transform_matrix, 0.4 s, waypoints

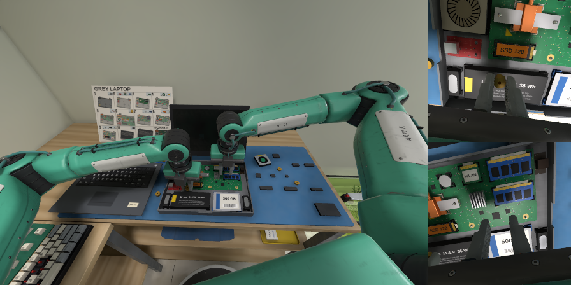R 458 -140 887, 0 0 -100, -25 -97 0, 27. L 438 12 865, 0 -1 -100, -32 -95 1, 17. Base. Camera 137 -20 1335, 73 -17 -66, -23 -97 0
right matrix: 0.967 -0.255 0.000 0.458 -0.255 -0.967 -0.004 -0.140 0.001 0.004 -1.000 0.887; gripper: 0.027
left matrix: 0.949 -0.316 0.003 0.438 -0.315 -0.949 -0.014 0.012 0.007 0.013 -1.000 0.865; gripper: 0.017
base: 0.000 0.000 0.000

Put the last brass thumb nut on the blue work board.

right matrix: 0.967 -0.253 0.005 0.501 -0.253 -0.967 0.001 -0.056 0.004 -0.002 -1.000 0.878
left matrix: 0.441 -0.898 -0.005 0.431 -0.898 -0.441 -0.010 0.072 0.007 0.009 -1.000 0.865; gripper: 0.000
